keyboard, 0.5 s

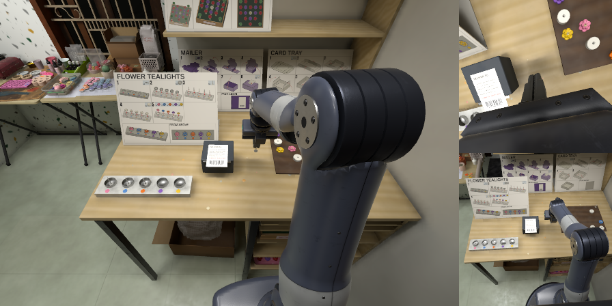R 97 503 546, 1 95 31, 100 -1 -2, 1. Base. Head -6 45. Camera 632, 0 71 71, 100 0 0

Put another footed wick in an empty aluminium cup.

> a116 r17 s32 x1
